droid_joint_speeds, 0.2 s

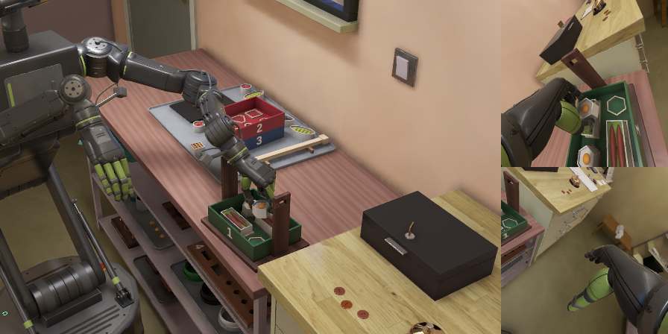R joints 93 18 -71 89 -122 96 -116, 559 -29 274, 0 0 -100, 100 0 0, 96, tips 15 -12 123, 21 106 124, 4 106 125, -13 107 122, -28 104 102. L joints 71 42 -69 75 37 -64 56, 677 318 107, 16 5 -99, -93 -32 -16, 23, tips 15 -20 124, 14 -72 125, 6 -45 63, -10 -43 56, -22 -42 51. Torso joints 368. Base. Camera 1714 -603 1108, -64 55 -54, 65 76 0

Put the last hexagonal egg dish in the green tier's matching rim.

[0.00, -0.01, 0.00, 0.00, 0.00, 0.01, 0.01, 0.00, 0.000, 0.000, 0.000, 0.000, 0.000, 0.000, 0.000, 0.000, 0.000, 0.000, 0.000, 0.000, 0.000, 0.000, 0.000, -0.02, -0.64, -0.05, -0.62, -0.38, -0.10, 0.43, 0.92, 0.000, 0.000, 0.000, 0.000, 0.000, 0.000, 0.000, 0.000, 0.000, 0.000, 0.000, 0.000, 0.000, 0.000, 0.000, 0.000, 0.000, 0.000, 0.00]
